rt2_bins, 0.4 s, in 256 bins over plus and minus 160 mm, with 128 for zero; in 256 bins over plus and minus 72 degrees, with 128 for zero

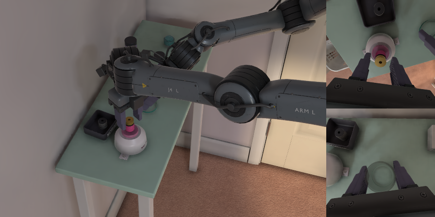R 620 -178 37, 56 7 -83, 13 -99 0, 57. L 628 -24 100, 0 0 -100, -62 -78 0, 46. Base. Camera 374 882 1094, 12 -69 -71, -98 -18 1

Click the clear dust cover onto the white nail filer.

0 128 128 128 128 128 128 125 128 128 148 128 128 127 131 128 128 128
